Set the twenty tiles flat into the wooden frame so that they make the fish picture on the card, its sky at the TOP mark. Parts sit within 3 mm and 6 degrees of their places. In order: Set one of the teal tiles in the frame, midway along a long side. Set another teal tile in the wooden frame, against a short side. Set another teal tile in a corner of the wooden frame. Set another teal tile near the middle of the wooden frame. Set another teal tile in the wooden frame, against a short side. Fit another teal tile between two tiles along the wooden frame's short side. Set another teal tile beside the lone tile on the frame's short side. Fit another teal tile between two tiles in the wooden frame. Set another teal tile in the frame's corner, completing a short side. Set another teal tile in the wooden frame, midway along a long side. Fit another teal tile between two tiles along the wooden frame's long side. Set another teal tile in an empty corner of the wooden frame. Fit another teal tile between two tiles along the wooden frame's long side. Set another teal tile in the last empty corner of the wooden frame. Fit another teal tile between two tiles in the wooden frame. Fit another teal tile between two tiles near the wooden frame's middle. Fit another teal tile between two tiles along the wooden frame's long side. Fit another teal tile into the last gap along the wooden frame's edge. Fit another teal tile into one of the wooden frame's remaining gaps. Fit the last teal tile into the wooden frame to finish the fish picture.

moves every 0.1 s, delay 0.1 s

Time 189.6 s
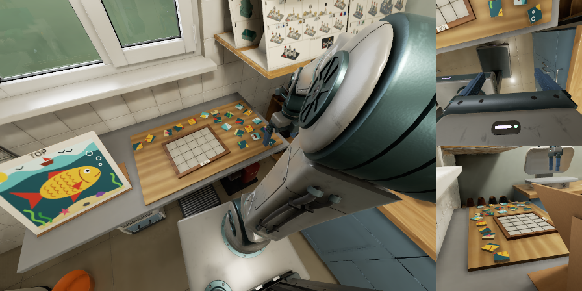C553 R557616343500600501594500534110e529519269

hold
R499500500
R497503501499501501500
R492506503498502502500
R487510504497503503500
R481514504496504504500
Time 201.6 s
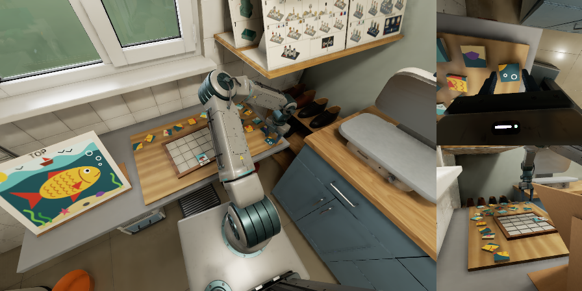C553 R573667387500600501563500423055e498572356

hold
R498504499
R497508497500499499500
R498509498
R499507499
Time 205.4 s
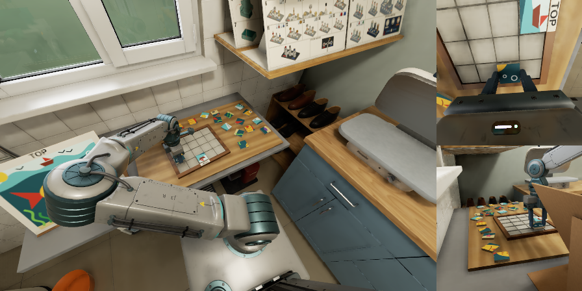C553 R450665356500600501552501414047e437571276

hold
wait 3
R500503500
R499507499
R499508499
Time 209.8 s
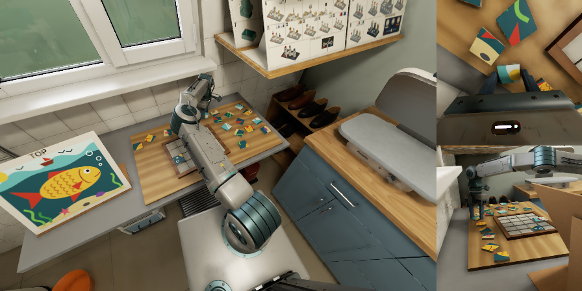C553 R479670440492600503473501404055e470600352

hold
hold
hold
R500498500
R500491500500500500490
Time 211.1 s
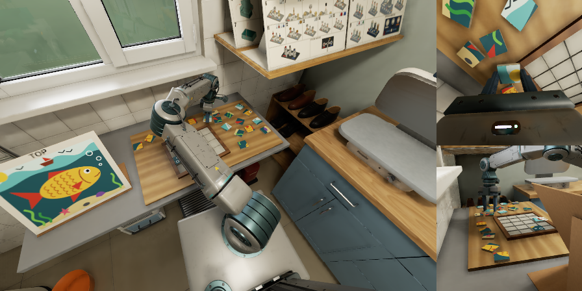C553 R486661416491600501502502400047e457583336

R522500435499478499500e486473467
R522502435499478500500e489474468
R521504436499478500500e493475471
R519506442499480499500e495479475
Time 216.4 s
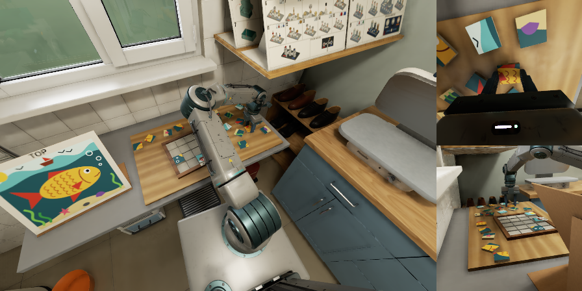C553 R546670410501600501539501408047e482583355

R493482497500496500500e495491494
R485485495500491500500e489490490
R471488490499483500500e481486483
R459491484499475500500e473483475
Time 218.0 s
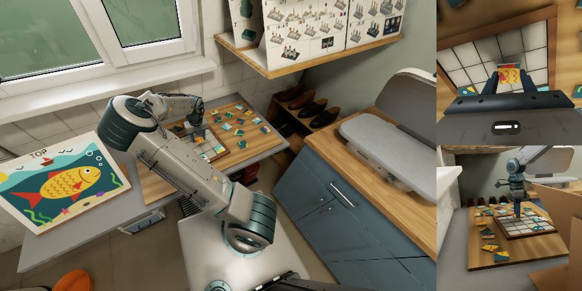C553 R471664383500600501591499541047e451561308

R491503496500494500500
hold
hold
hold
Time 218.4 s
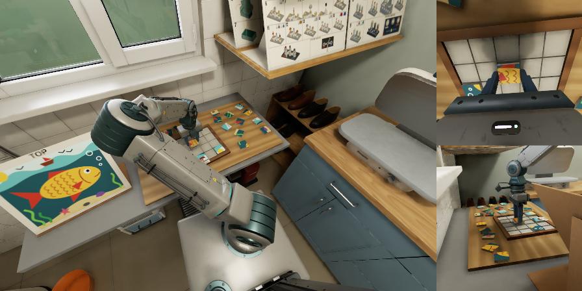C553 R466665380500600501586499552047e450561306

R500500500
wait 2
R500504500
R500507500
R500508501
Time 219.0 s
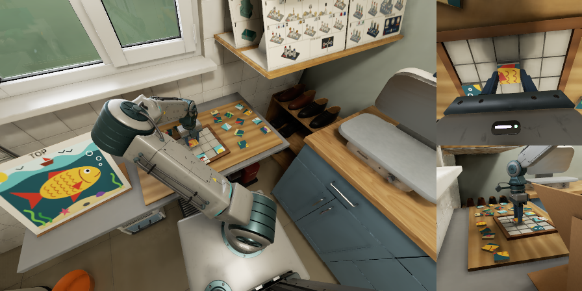C553 R466666381500600501586499551047e449562307

R500506501
R500503500
R500501500500500500510
R500501500500500500508
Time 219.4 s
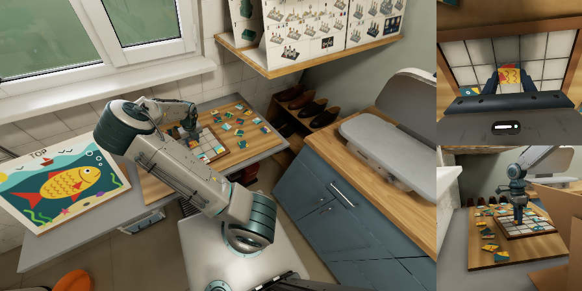C553 R465668381500600501586500551047e449563307

hold
hold
R501499500
R501494501
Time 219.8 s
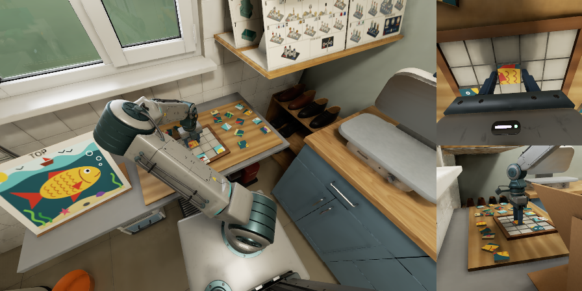C553 R465669381500600501586500551055e449563307

R503489504500501500500
R508488512500503500500
R515490523500504500500e505505516
R523492535500506500500e507511528
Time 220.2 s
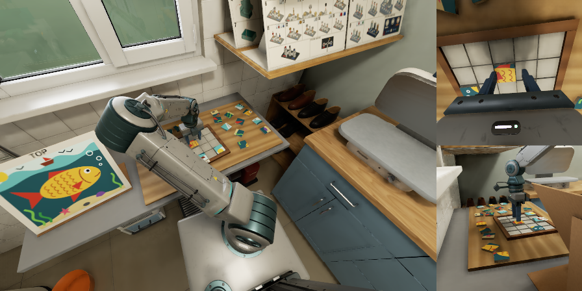C553 R469664386500600501588500548055e451562310

R530494543500508500500e512514537
R534496548500510500500e516516543
R535499550500510500500e520519545
R534501551500510500500e523522545
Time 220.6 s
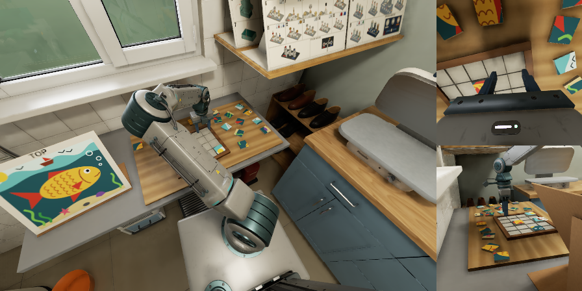C553 R483662406500600501593499536055e457569328

R534504550500510500500e525525543
R531507545501509500500e525525539
R527510538501507500500e524523533
R519510527501505500500e519518524
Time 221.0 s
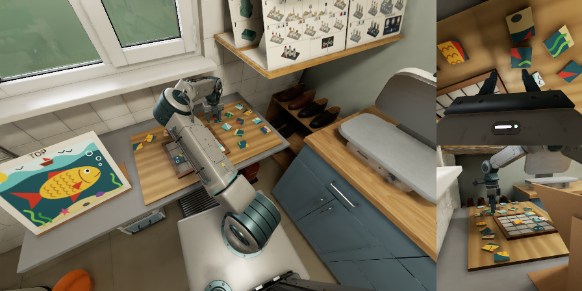C553 R495664423501600500597499525055e466578341

R512508517501503500500e512512514
R504504507
R501501502
hold
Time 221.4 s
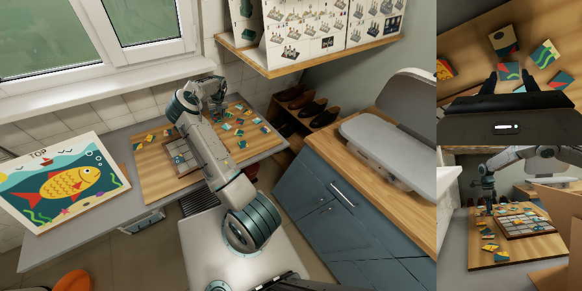C553 R499667429501600501598499521055e472583349

hold
hold
R499503500
R499507500
R500508500500499500500
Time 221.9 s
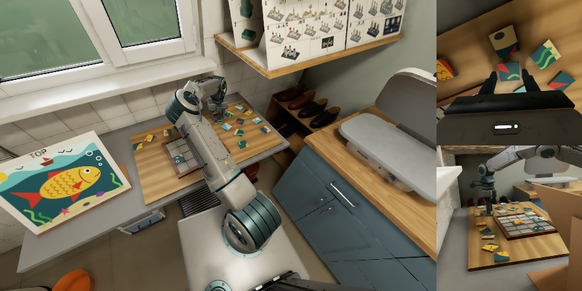C553 R499668429501600501598499521055e471583349

R501507500
hold
R500501500500500500486
R500500500
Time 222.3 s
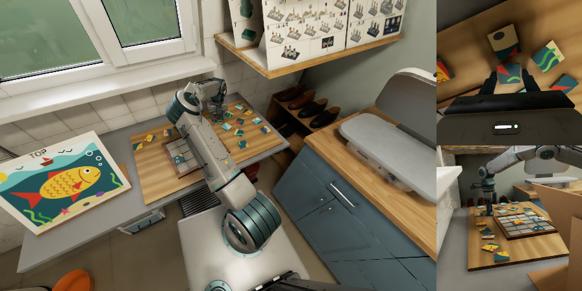C553 R499670429501600501598499522047e472585349

hold
hold
R500498500
R500491500500500500490
R500484500
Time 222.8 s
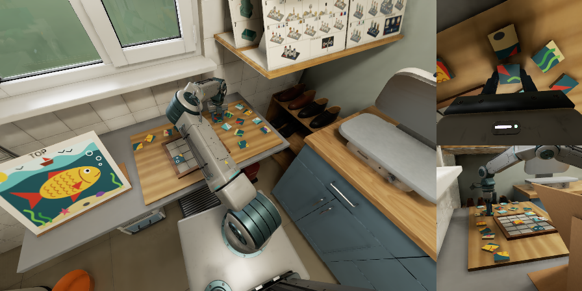C553 R499669429501600501598499522047e472584349

R499482497500495500500
R498486492500488500500
R495490485500477500500e494484488
R493493478500467500500e492480484
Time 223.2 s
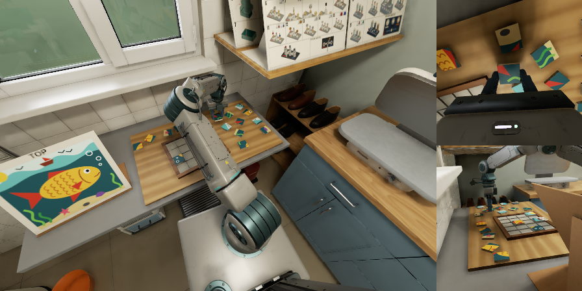C553 R498663426500600501592499540047e471578345

R491495472499458500500e492476480
R490497468499452500500e494472478
R489499466500449499500e497470477
R489500466500449500500e501470477
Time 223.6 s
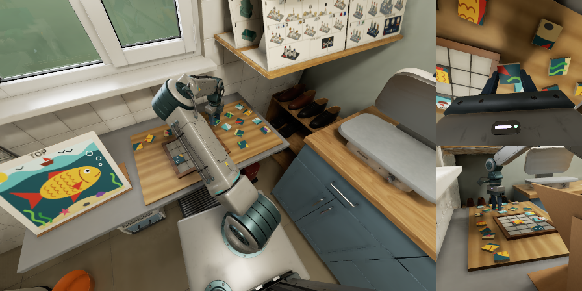C553 R494662413500600501546499589047e468566336

R489501466500449500500e504472479
R490502468500450500500e506474480
R491504471500455499500
R492507474499461499500
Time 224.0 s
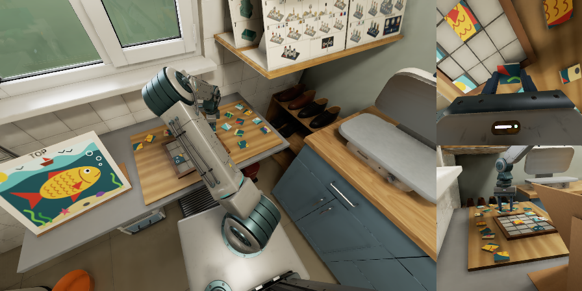C553 R490662401500600501484499599047e470557330

R494507482499472500500
R497505489500483500500
R499503495500492500500
hold
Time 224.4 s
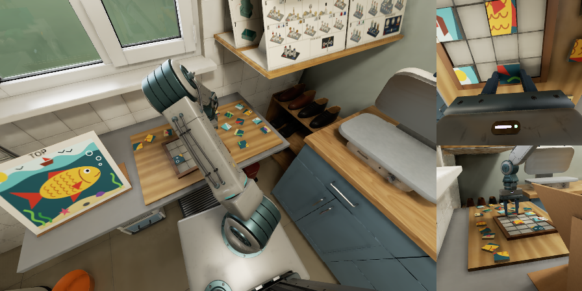C553 R488665394500600501449499586047e473551326

hold
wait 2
R500503500
R500507500
R501508500
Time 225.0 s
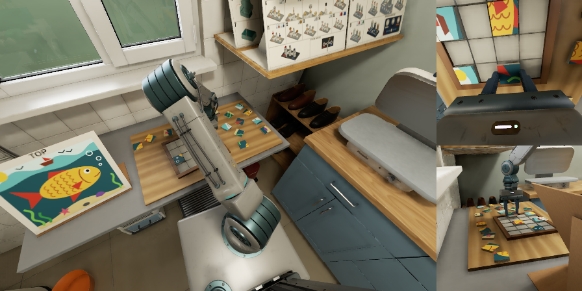C553 R488666394500600501449500586047e473552327

R501507500
hold
R500501500500500500510
R500501500500500500508
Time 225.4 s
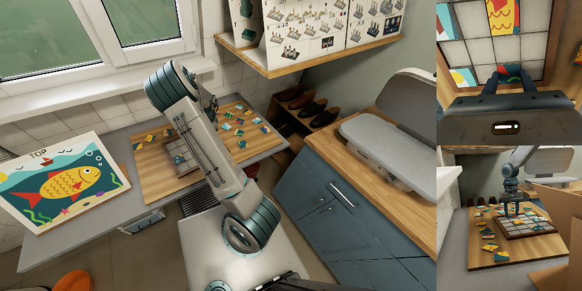C553 R488668394500600501449499586052e473553328

R500499501
R502494501500501500500e498499497
R505489503500503500500
R514488510500509500500
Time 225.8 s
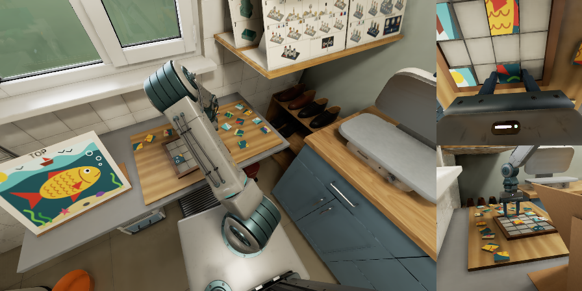C553 R488667394500600501450499586055e473552327

R527489520500516500500
R542492530500524500500e511512522
R552494537500530500500e514520531
R558498541500534500500e519526537
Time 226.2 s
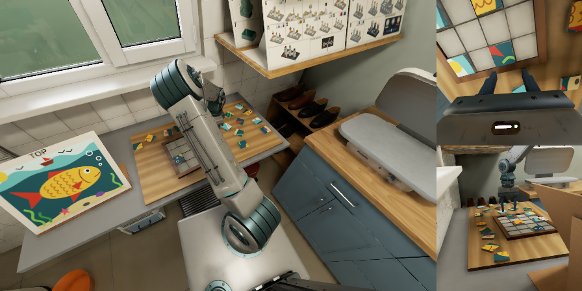C553 R502663404500600501476499597055e478557336

R559502542500535500500e524530539
R555507538500533500500e526532537
R547510532501528500500e525530531
R533510523501519500500
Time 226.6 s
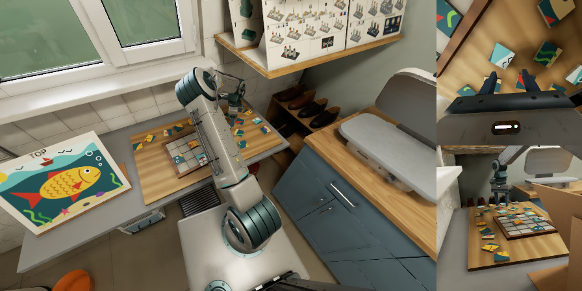C553 R526664420500600500525500597055e488570351

R520507514501512500500
R508504506
R502501502
R500500501500500500500
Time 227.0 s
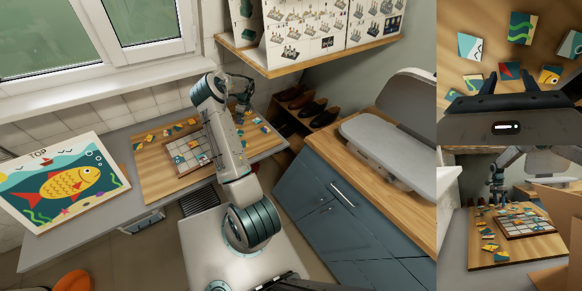C553 R534667426500600501539499592055e492574355

hold
hold
hold
R500503499
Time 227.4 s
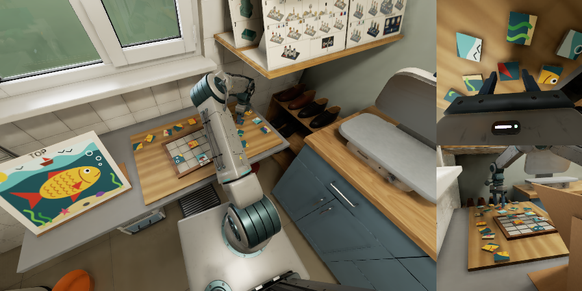C553 R534667426500600501540499592055e492574355

R500507500
R500508500
R500507500
hold
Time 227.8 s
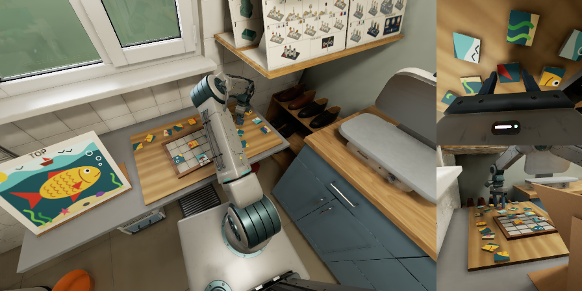C553 R534670426500600501539499592055e492576356

R500501500500500500486
hold
hold
R500500500
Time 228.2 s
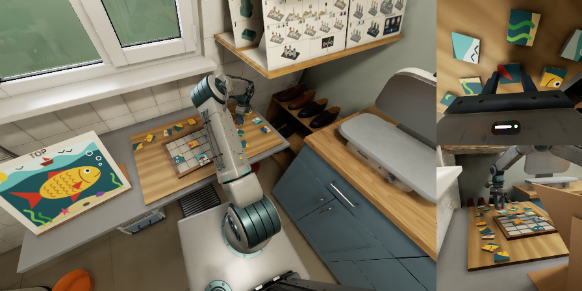C553 R534670426500600501539499592047e492576356

R500499500
R500491500
R499484499500500500490
R495482494500502500500
R489485488500505500500e486488488
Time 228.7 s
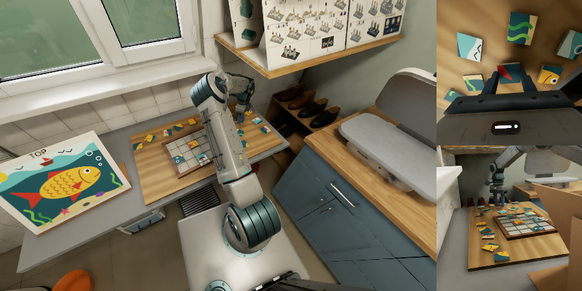C553 R533666425500600501540499592047e492574355

R479488477500510500500e476485481
R469491466500514500500e469480473
R461494457500517500500e464478466
R457497452499520500500e462479461
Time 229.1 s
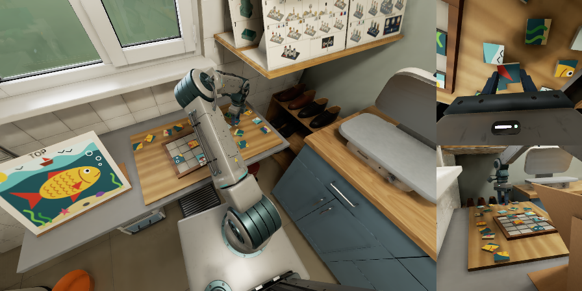C553 R523661414500600502554499584047e483567347

R455500449499521500500e463482457
R455503450499520500500e465486456
R459506454499518500500e470491460
R465509461499516500500e476495467
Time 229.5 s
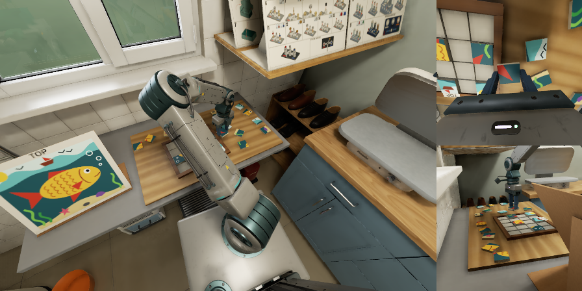C553 R502662391500600501579499562047e464558325

R476509473500512500500e483498477
R485506483500507500500
R494503492499503500500
R498501498
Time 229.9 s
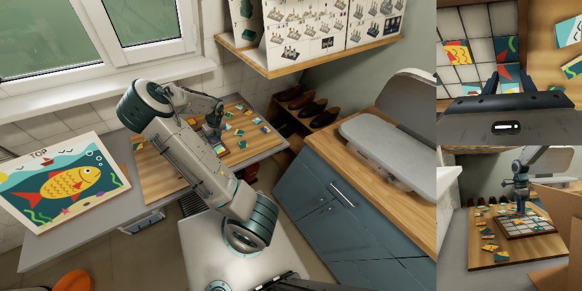C553 R494665382500600501586499551047e459557318

hold
hold
hold
R501504501
R501507501
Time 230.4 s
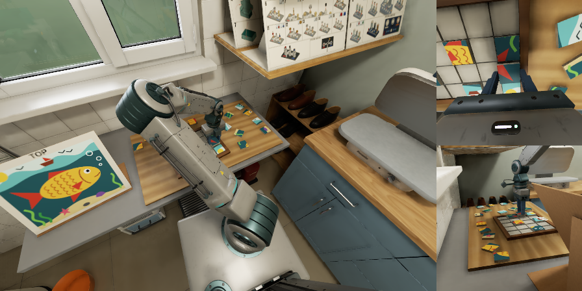C553 R494666383500600500586500551047e459558318

R501507501
R501505500
hold
R500501500500500500510
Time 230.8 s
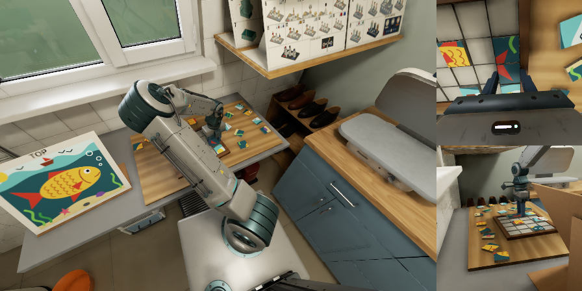C553 R495668383500600500586500551047e459559319

R500500500500500500508
hold
hold
R500499500
R502495500
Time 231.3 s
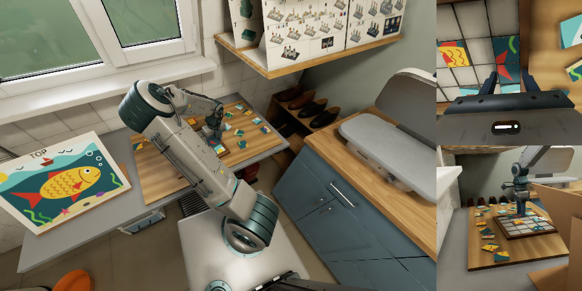C553 R494668383500600500586500551055e459559319

R506490499500501500500
R518489499500503500500
R532490499500505500500e512494508
R550493498500507500500e518495516
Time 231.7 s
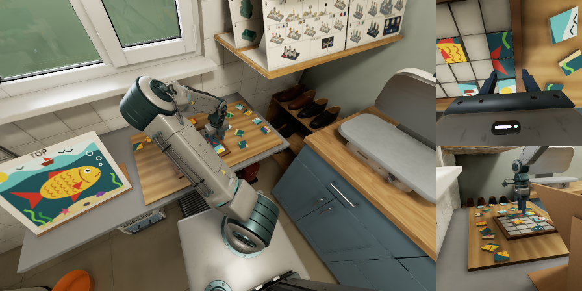C553 R500665383500600501587499549055e461557319

R561497497500508500500e525497524
R562503497500508500500e527500529
R555508498500508500500e526504529
R539509498500506500500e519506522
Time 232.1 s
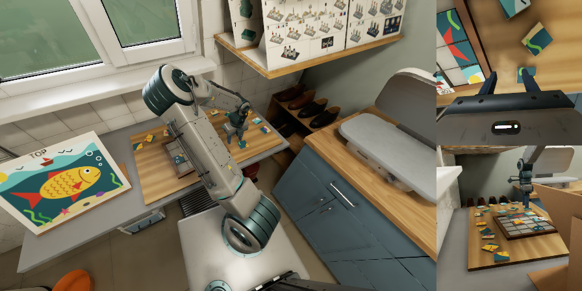C553 R527665381500600501593500537055e473556332

R524508498500503500500
R511504499
hold
hold
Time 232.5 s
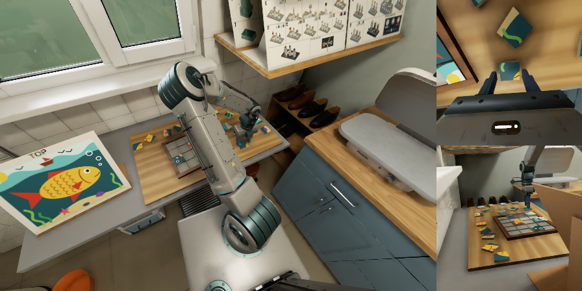C553 R534667380500600500594500535055e477557336

R500500500
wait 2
R500504500
R500508500
R500508500
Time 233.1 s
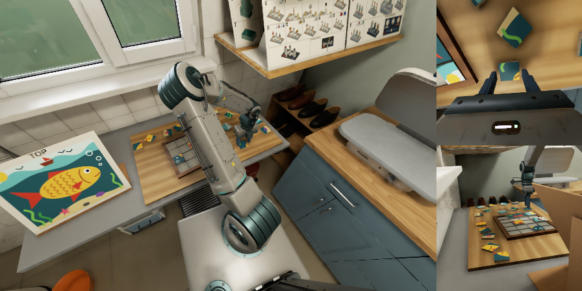C553 R534668381500600500594500535055e477558337

R500506500
R500504500
R500502500500501500486
hold
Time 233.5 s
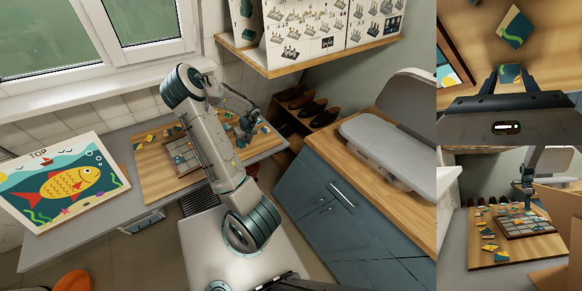C553 R534670381500600500594500535055e478559337

hold
hold
R500498500
R500491500
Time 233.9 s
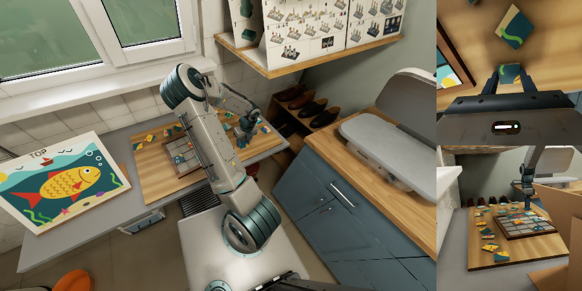C553 R534670380500600500594500534047e477559337

R499484500500500500490
R493482499500499500500e493492487
R484485498e488493484
R468488495500498500500e481492477
